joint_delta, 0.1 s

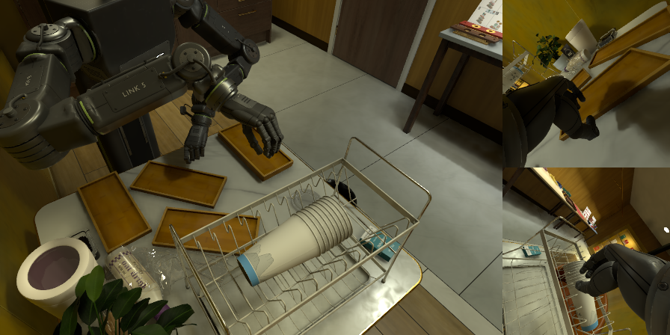R joints 86 47 -75 107 42 -72 46, 620 -172 1097, 37 -15 -92, 91 24 33, 14, tips 13 26 104, 18 52 106, 3 52 105, -11 53 102, -23 55 91. L joints 33 38 -84 126 20 -42 21, 289 -50 794, 7 -24 -97, -31 92 -25, 18, tips 14 -18 91, 14 -61 91, 5 -37 62, -9 -34 55, -18 -33 50. Torso joints 715. Base. Camera 837 -573 1509, -37 59 -71, 85 53 0

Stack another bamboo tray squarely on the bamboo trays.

R500499500499499500500499t500500500i500500500m500499500r500500500l499499501 L425450518476393466543501t500501500i500499501m500500499r500500500l500500500 B500500500
